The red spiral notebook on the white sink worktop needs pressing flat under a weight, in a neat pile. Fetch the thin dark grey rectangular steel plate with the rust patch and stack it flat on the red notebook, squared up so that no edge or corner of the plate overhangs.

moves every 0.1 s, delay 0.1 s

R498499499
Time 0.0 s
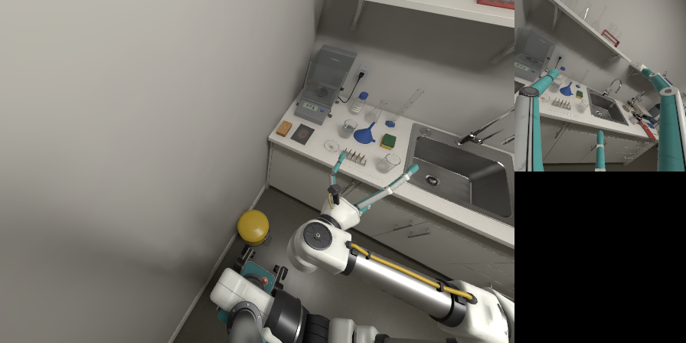C560 R581605307575507565566493425175t500404700i583548700m417548700e602581218 E529561

E490498
E465493
E432487
E401481
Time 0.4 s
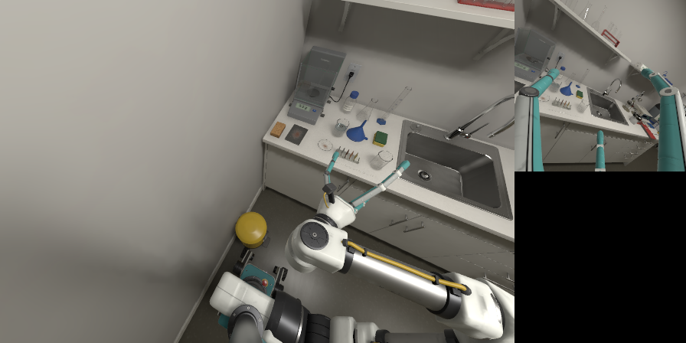C559 R575606312570507571572493431175t500404700i583548700m417548700e603582226 E524560

E382478
E381478
E397481
E429487
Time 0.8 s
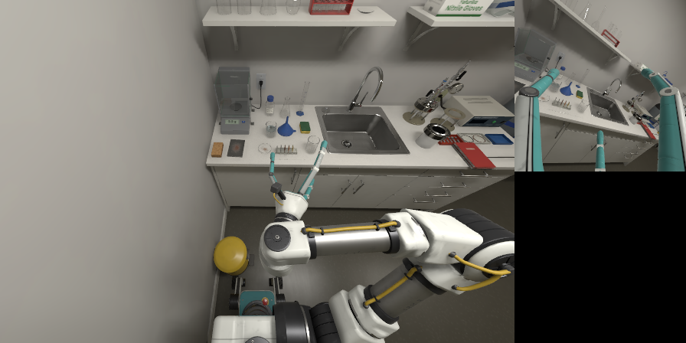C554 R524607338523507597597493478175t500404700i583548700m417548700e593583278 E493554

hold
hold
hold
hold
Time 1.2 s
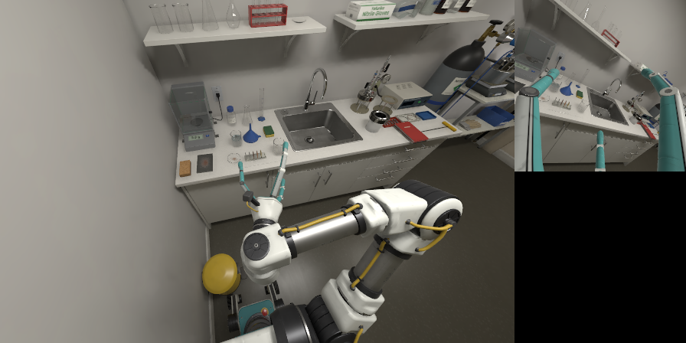C552 R510608340510507599599493490175t500404700i583548700m417548700e586584290 E486553

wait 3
R499497498
R499492497e503502507
R499484497501500500500e503498509
R499477497e503493510
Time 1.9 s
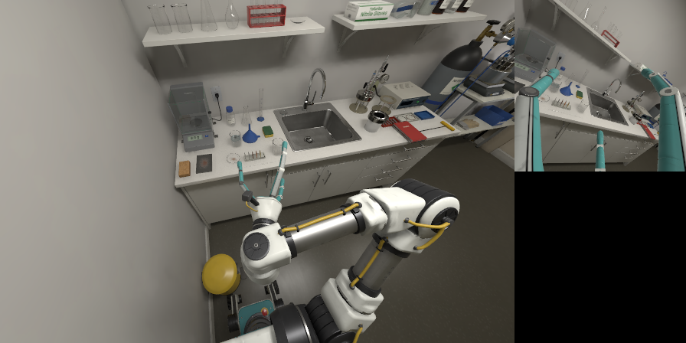C552 R510607341510507599599493491175t500404700i583548700m417548700e586584291 E486553

R499471497e504489508
R499467497e504486506
R499467498e505484504
R499469498e505483503
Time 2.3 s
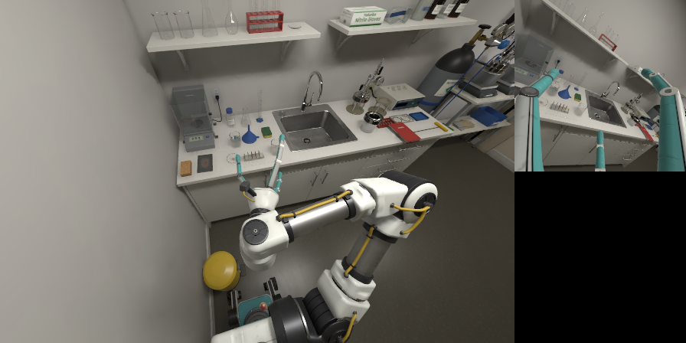C552 R508605348510507599599493491175t500404700i583548700m417548700e584588302 E486553

R499473498e504482502
R499474499e504481501
R499473499e505480500
R499473499e505480500
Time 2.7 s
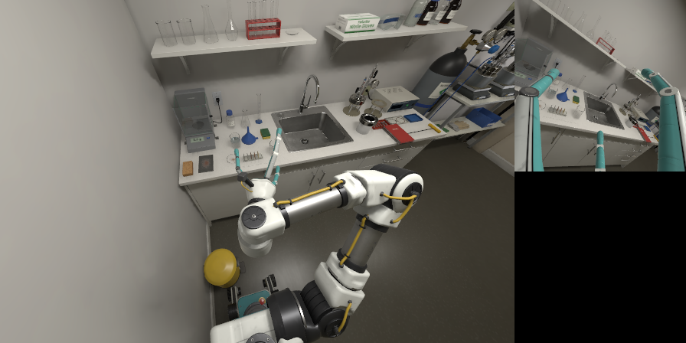C552 R506605354510507599599493490175t500404700i583548700m417548700e583591308 E486553

R498473499e504479500
R498473499e504479500
R498473499e504479500
R499473499e504479500
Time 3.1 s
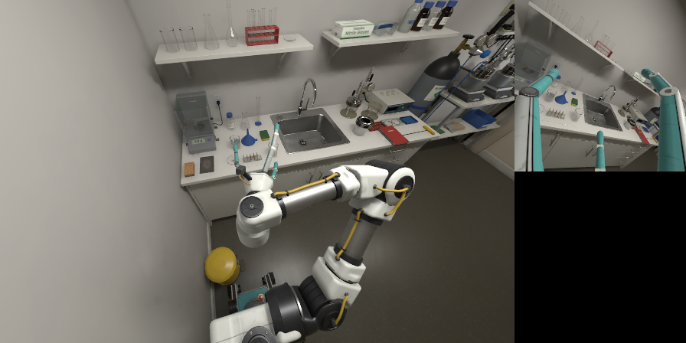C552 R505605359510507599599493490175t500404700i583548700m417548700e582592313 E486553

R499473499e505479501
R499474500e504478501
R498473500e504477501
R498474499e504477501
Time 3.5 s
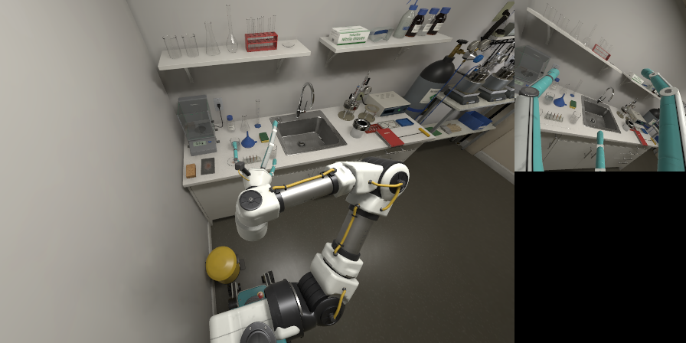C552 R504606363510507599599493491175t500404700i583548700m417548700e581593316 E486553

R498477499e504478501
R499482499e503481502
R499489499
hold
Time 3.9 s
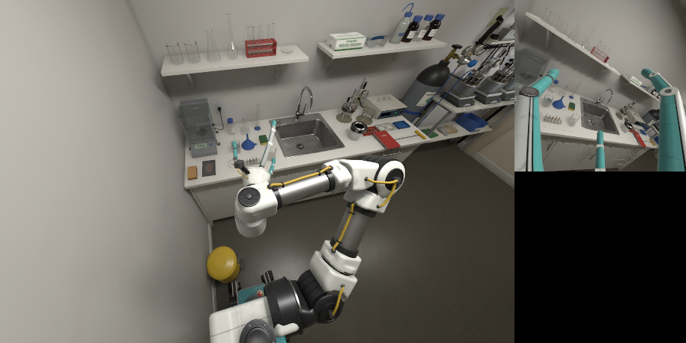C552 R504608365510506599599493491175t500404700i583548700m417548700e580593319 E486553

R499498498499500500500
R499498498
hold
hold
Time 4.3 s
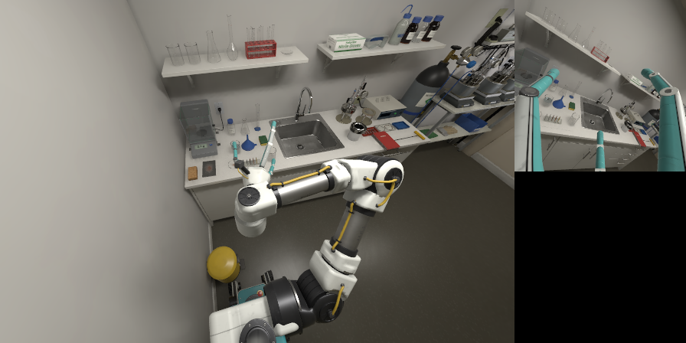C552 R504608365510507599599493491175t500404700i583548700m417548700e580593319 E486553

B500498500
B500492500
B501481500
B501470500
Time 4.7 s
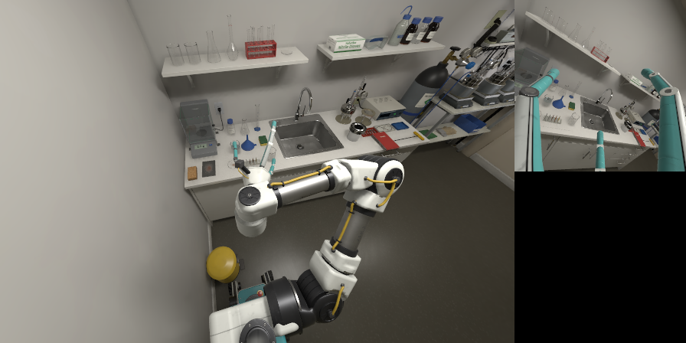C552 R505608366510507599599492491175t500404700i583548700m417548700e584594320 E486553

B501459500
B501451500
B501445500
B501441500
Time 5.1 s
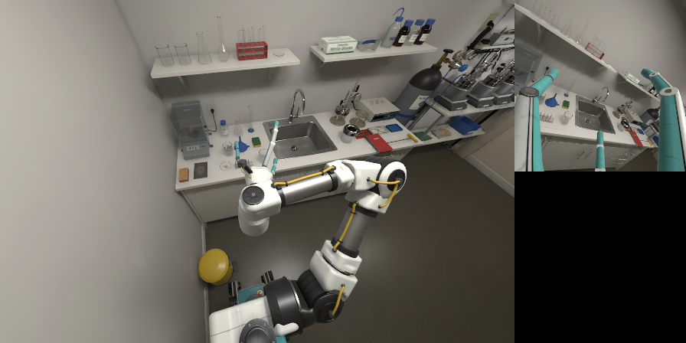C552 R507608366510507599599493490175t500404700i583548700m417548700e583594319 E486553

B502439500
B502439499
B501441499
B501444500
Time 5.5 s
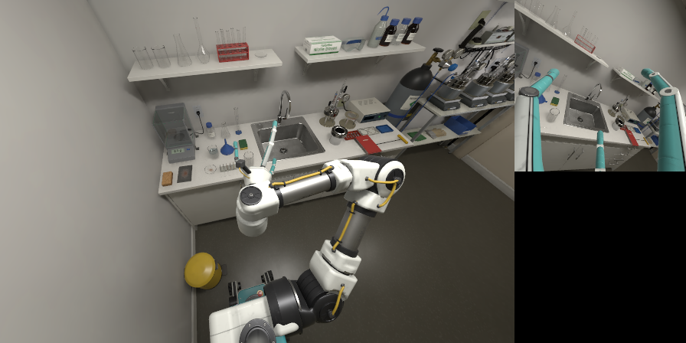C552 R504608365510508599599493491175t500404700i583548700m417548700e578594318 E486553

B502449500
B501457500
B501466500
B501476500
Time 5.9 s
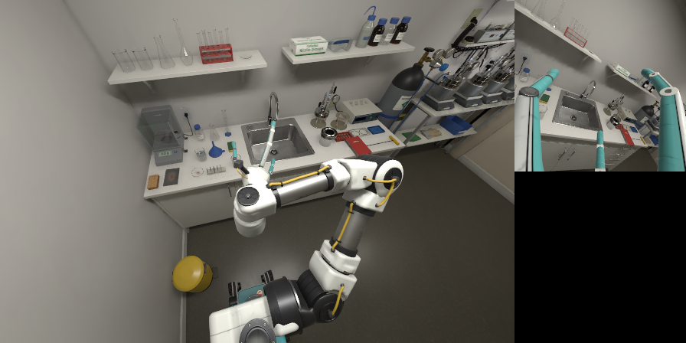C552 R502608365510508599599493491175t500404700i583548700m417548700e576593318 E486553

B500487500
B501496501
B507498506
B517495513
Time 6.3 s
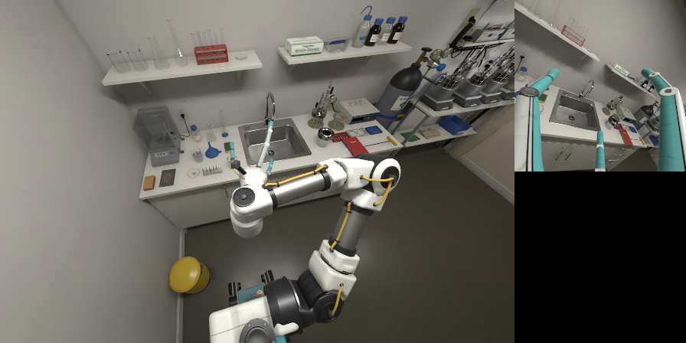C552 R500608365510507599599493491175t500404700i583548700m417548700e574592319 E486553

B526492521
B534489528
B542487535
B549486540
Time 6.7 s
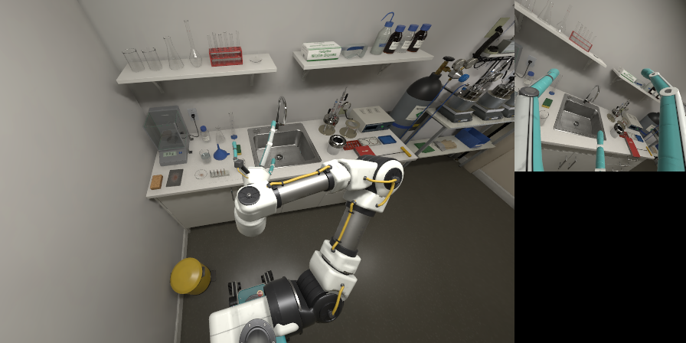C552 R504608366510507599599493491175t500404700i583548700m417548700e582593317 E486553

B555486545
B559485549
B563485552
B565484553
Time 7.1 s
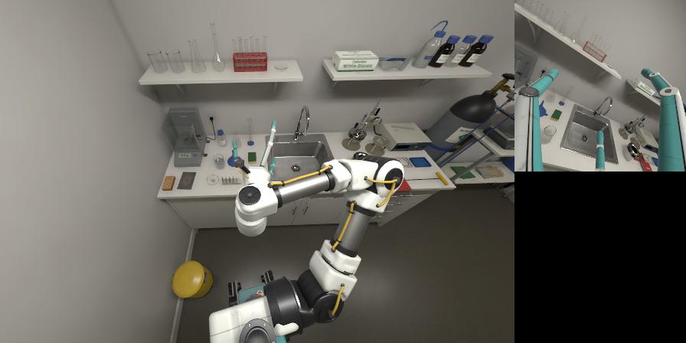C552 R503608366510508599599493491175t500404700i583548700m417548700e581593314 E486553

B566484554
B565484554
B563484552
B560484549
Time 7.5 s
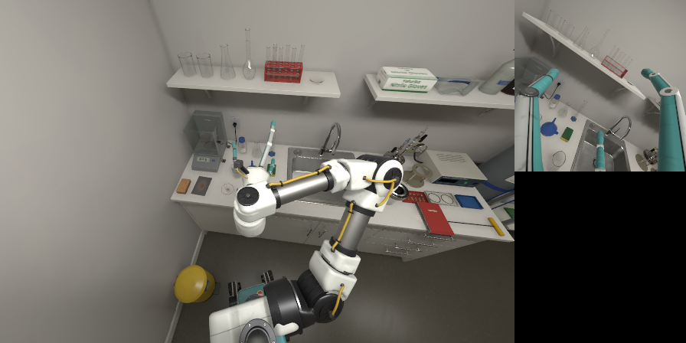C552 R503608365510508599599493491175t500404700i583548700m417548700e580593313 E486553

B556485546
B550487542
B543489536
B536490530
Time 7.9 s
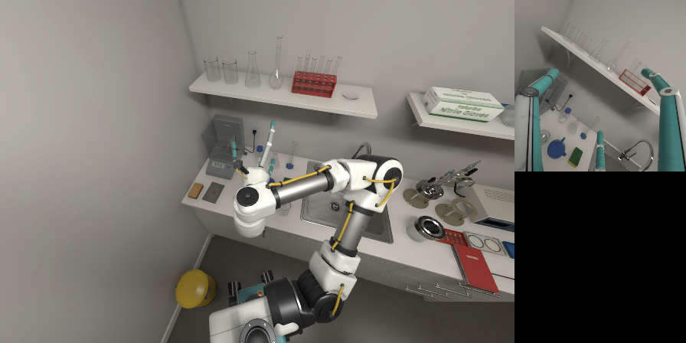C552 R503608365510508599599493491175t500404700i583548700m417548700e579593314 E486553

B528492523
B519494516
B510497508
hold
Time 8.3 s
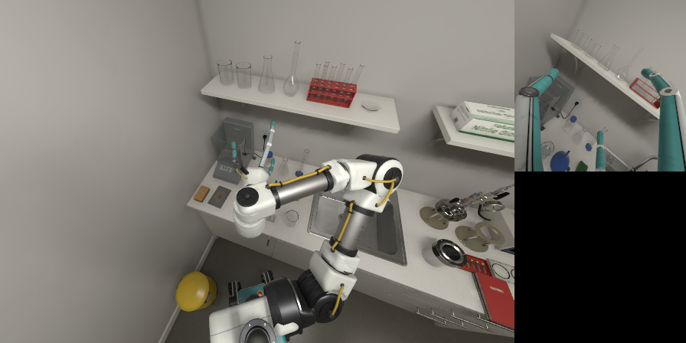C552 R503608364510508599599493491175t500404700i583548700m417548700e579593318 E486553

hold
hold
hold
hold
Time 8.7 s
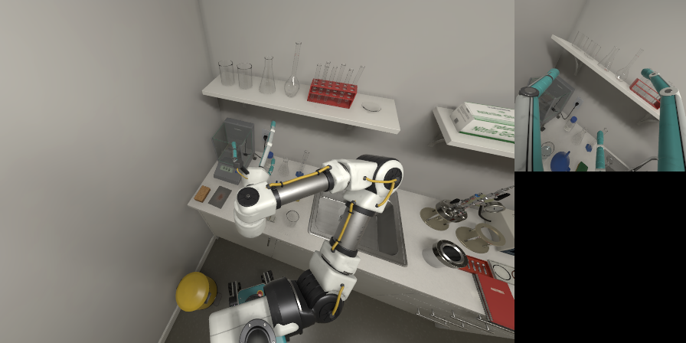C552 R503608365510507599599493491175t500404700i583548700m417548700e580593319 E486553

R500499499
hold
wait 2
R497501499499500501500t500505500i495497500m505497500
R494503500497500502500t500511500i491495500m509495500e500497497
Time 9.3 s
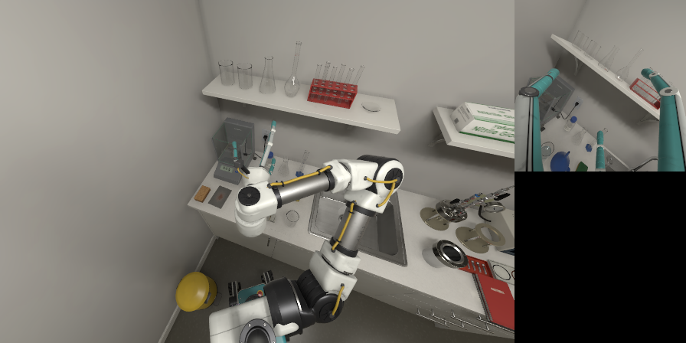C552 R504608365510507599599493491175t500404700i583548700m417548700e580593319 E486553

R488507502493500503500t500504500i499499500m501499500e496493495
R482510504490501505500t500511502i486492503m514492503e492490494
R475516507486501507500t500502500i498499500m502499500e487488494
R471522509483501509500t500503499i499499499m501499499e485487494
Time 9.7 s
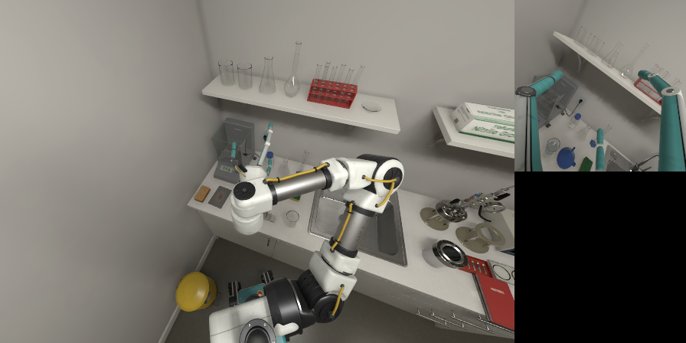C552 R501611366510514599599495491160t500414700i575543701m425543701e578591318 E486553

R467528511481501511500t500505501i494497501m506497501e484488495
R466534511480501512500t500521503i473485503m527485503e484497504
R466541512480501512500t500502500i499499500m501499500e483508515
R467548513480500511500t500490498i512507497m488507497
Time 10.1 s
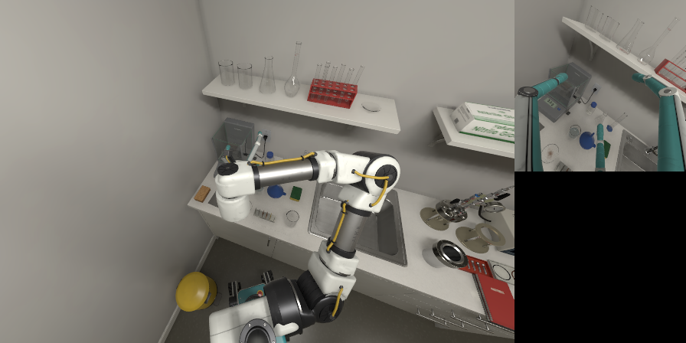C552 R491621370509535593599505489131t500426702i561535703m439535703e571587317 E486553

R468554513480500511500
R469557512481500511500t500495499
R471559511482501510500
R472560510483501509500
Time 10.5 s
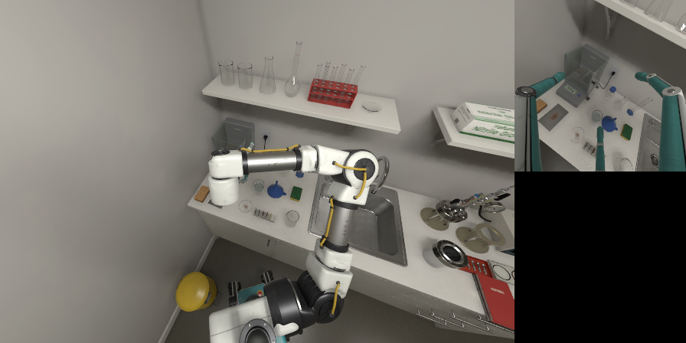C552 R479642374503558582598516485155t500416700i573542700m427542700e564596328 E486553

R473562510483501509500e491534527
R474563510484500509500e493535525
R476564509485500509500e495542526
R477564509485500508500e495547526
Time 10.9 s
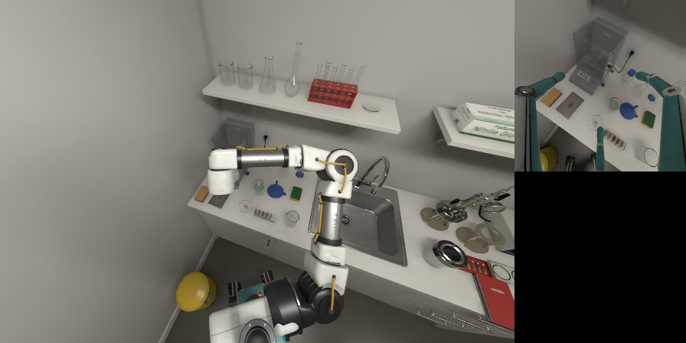C552 R470664377497572569595522481155t500416700i573542700m427542700e560607336 E486553

R477565509486500508500
R478565509486500508500
R479566508487501508500
R480566508487501507500
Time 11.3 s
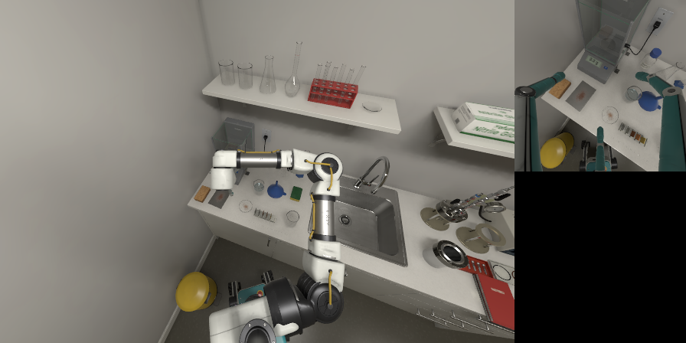C552 R463686380490582556593527476155t500416700i573542700m427542700e557622344 E486553

R480567508488500507500
R480567508488500507500
R481566508489500507500e496544510
R482563507489501507500
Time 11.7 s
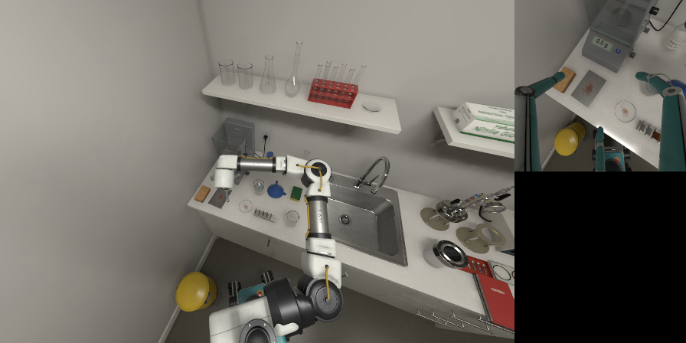C552 R456709382484588544591531471155t500416700i573542700m427542700e555637348 E486553

R484556506490501506500
R487547505492500505500
R490534503494500504500
R493523501
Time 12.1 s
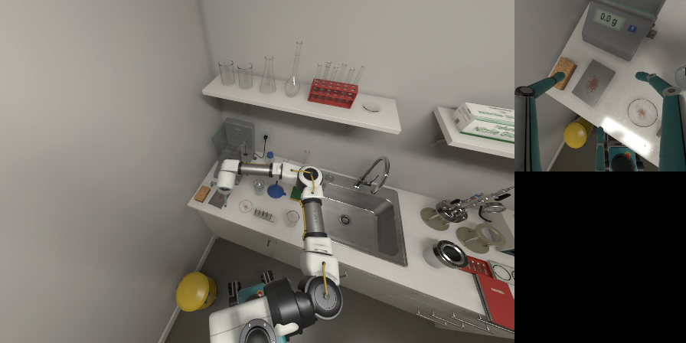C552 R451726384479591535588533467155t500416700i573542700m427542700e553647349 E486553

R496512500
hold
hold
hold
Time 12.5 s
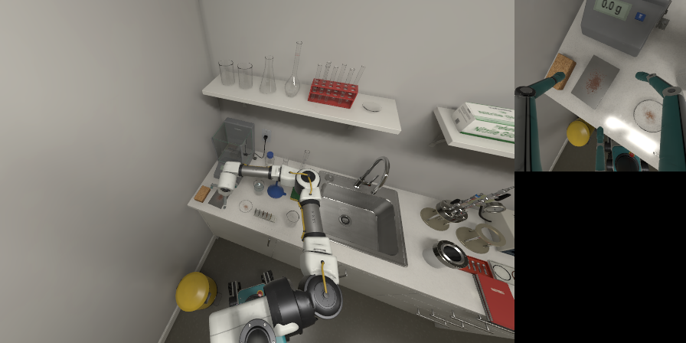C552 R449732384477592532588534466155t500416700i573542700m427542700e553651350 E486553

R499499499
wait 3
R498498497
hold
hold
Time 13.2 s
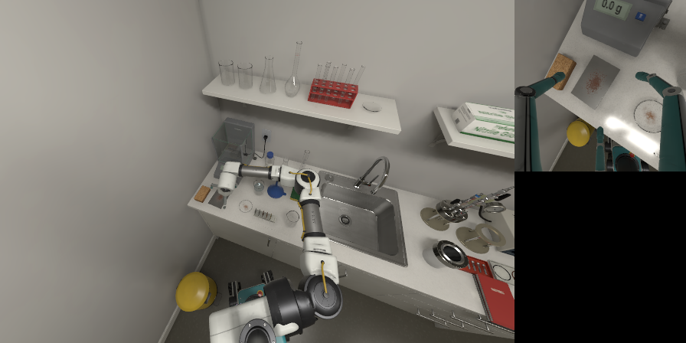C552 R449732384477592532588534466155t500416700i573542700m427542700e553651350 E486553

R499498498
hold
hold
R498501500498500499500t500504500i496498500m504498500
R496505503495500497500
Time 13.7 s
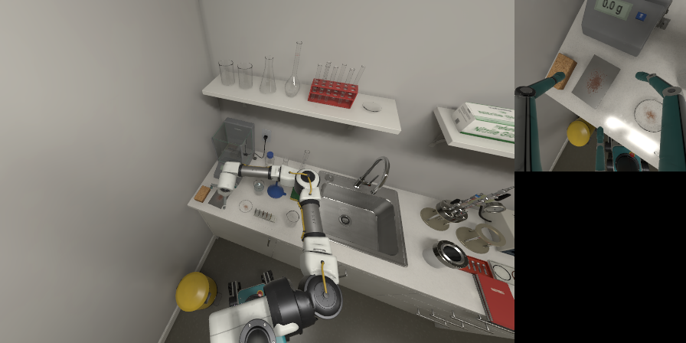C552 R449732384477592532588534466153t500417700i572542700m428542700e552651350 E486553

R493511507491500494500t500501500i499499500m501499500
R489516511488501491500t500508501i490494502m510494502
R486520514485501489500t500501500i499499500m501499500
R485523515484501488500t500504501i494496501m506496501
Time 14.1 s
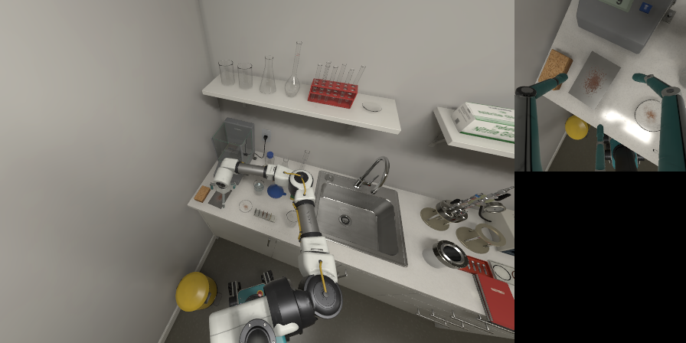C552 R446737387486597520590521462137t500424700i564537701m436537701e542655350 E486553

R486525514484501489500t500497499i505503499m495503499
R487526512486501490500t500498499
R491527508489500492500t500497499
R494527505493500495500
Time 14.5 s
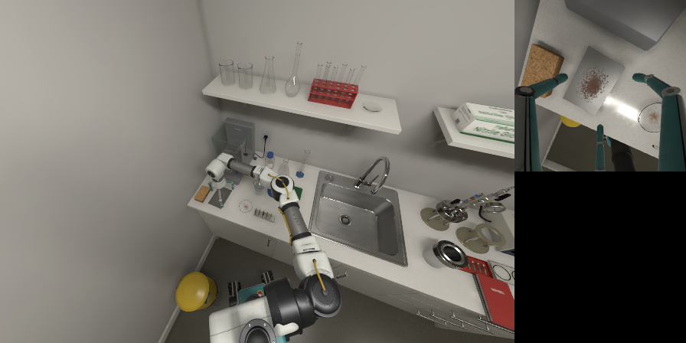C552 R444746390498600502591503459145t500421700i569540700m431540700e524662347 E486553

R497524502
R499520501
R500513500
R500508499
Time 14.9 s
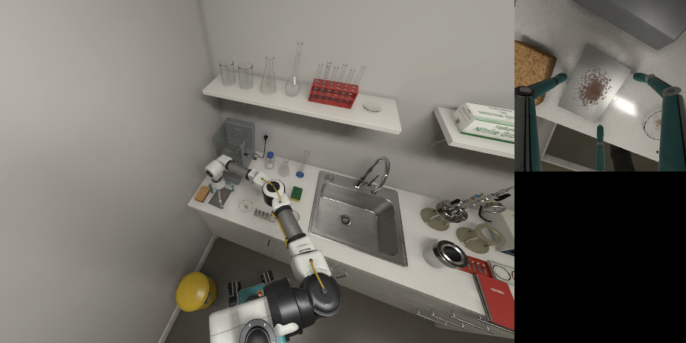C552 R443753391500600499591500459146t500421700i569540700m431540700e519666346 E486553

R500504499
hold
hold
hold
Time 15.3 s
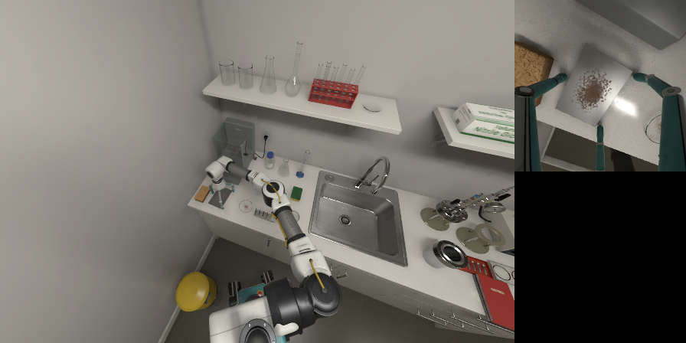C552 R443755391500600500591500459146t500421700i569540700m431540700e519667346 E486553

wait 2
Rt500505500i496498500m504498500
R499500499i492495500m508495500
Rt500505500i497498500m503498500
R499501499500500499500t500499500i497498500m503498500
R498501499t500505501i495497501m505497501
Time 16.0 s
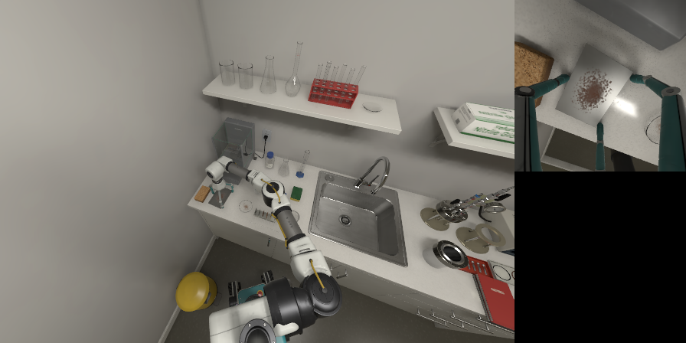C552 R443755391500600500591500459135t500425699i564537700m437537700e519667346 E486553

Rt500520501i476486501m524486501
R497500498500502500500t500537500i458476497m542475497
R498499496500505500500t500542498i456471494m543471494
R498500492500510500500t500532500i480476498m518475498
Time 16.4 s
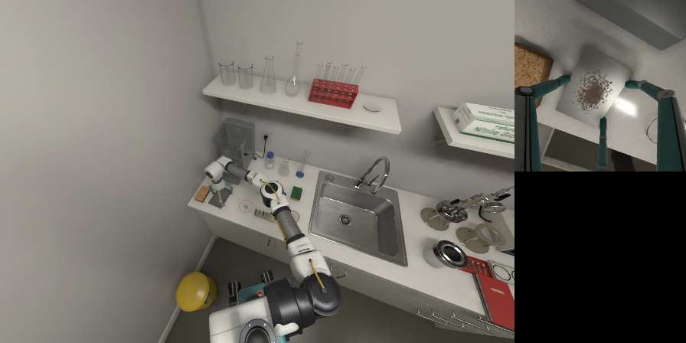C552 R443756392500600499591499458107t500428700i542534700m459535701e518667345 E486553

R499499488500515500500t500522501i509482500m489479500
R499499485500519500500t500515502i520489501m480485501
R499499482500522500500t500512502i519495501m477491501
R499500482500523501500t500511502i516501500m480494500
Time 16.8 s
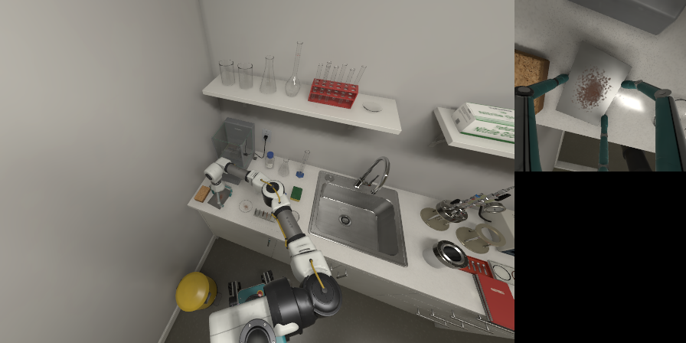C552 R442756388501600500583499444112t500423699i549528701m457534701e519667346 E486553

R498500482500524501500t500509501i509503499m486497499
R498500482500524500500t500510501i502502499m492495499
R498499482500524500500t500517501i491497500m501488500
R497499482500524500500t500522501i477490500m520486500
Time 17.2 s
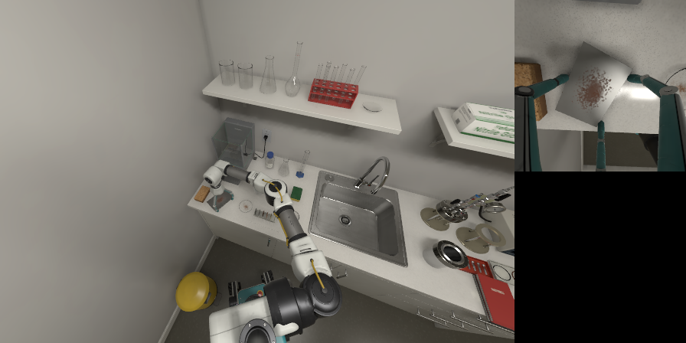C552 R442756382500600500563500422126t500425699i558532700m442535700e522666347 E486553

R497499483500523500500t500522501i480489500m523486500
R496499483500523500500t500518502i494493501m513489501
R497499484499523500500t500513502i510499500m499488500
R496500484499523500500t500510502i515502500m489488500
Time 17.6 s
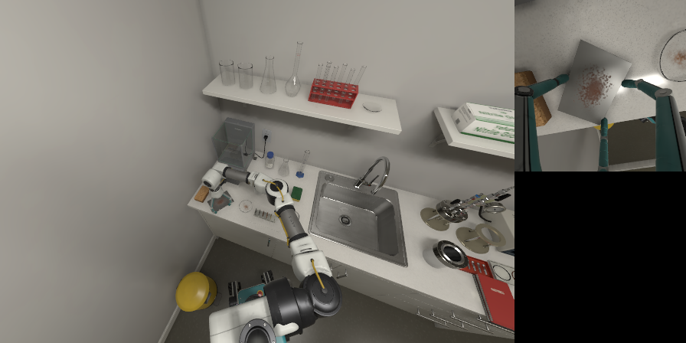C552 R441756378500600500540500409115t500424699i549527701m453538701e523666347 E486553

R495500484499524500500t500508501i513505499m488491500
R494500484500524500500t500507501m490495500
R494499485500524500500t500510501i495501500m501496500
R494499485500523500500t500516502i485495501m511492501
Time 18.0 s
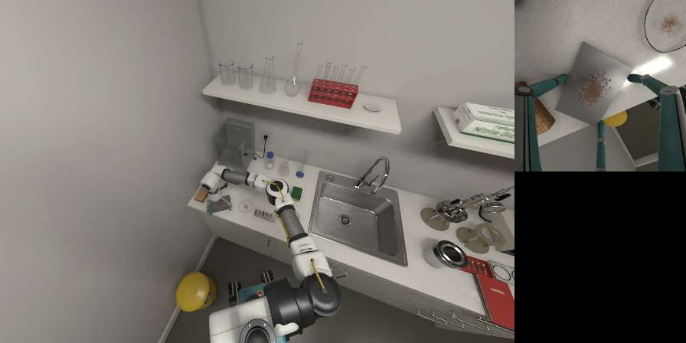C552 R439756373500600500515500401128t500424699i560532700m443535701e523666347 E486553

R494499486500523500500t500524502i476489501m521485500
R493499486500523500500i482491500m518485500
R493500486499524500500t500517502i498497500m506487500
R493500487499523500500t500512502i514503500m494489500
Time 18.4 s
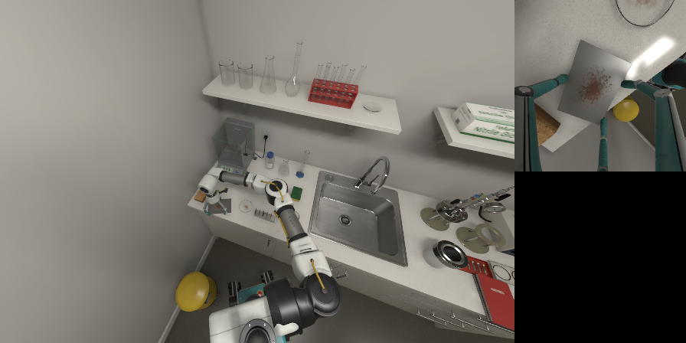C552 R438755370500600500493500400112t500424699i544528701m453537701e523666347 E486553

R494500488499522500500t500509501i517504499m489490499
R495500490499518500500t500508501i514505499m489492500
R495500492500514501500i500502500m497496500
Rt500512502i490497501m506494501
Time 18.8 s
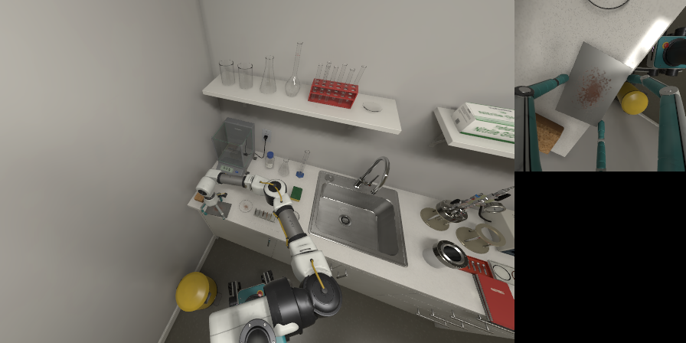C552 R436756366500600500469500405128t500424699i560533700m443535701e521666347 E486553

Rt500514502i488495501m509492501
Rt500518501i488494500m512490500
Rt500519501i491493500m512488500
Rt500519501i492491500m512487500
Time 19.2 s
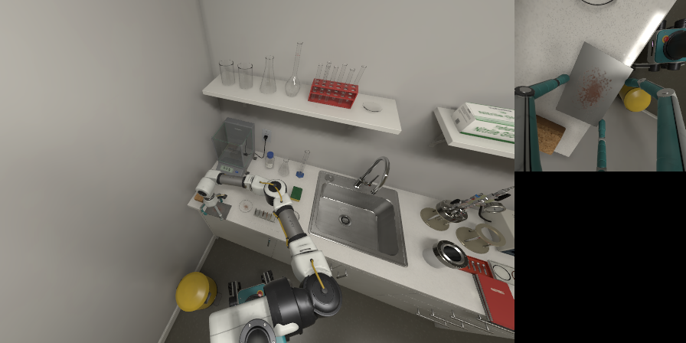C552 R435756366499600500466500406118t500426699i550532701m448536701e521666347 E486553

Rt500515501i499492500m505489500
R500499499t500507501i499496500m502495500
R500499499500499500500t500500501i499500500m500501500
R500499500t500499500i500501500m499500500
R500499500500498500500t500499500i502501500m499500500
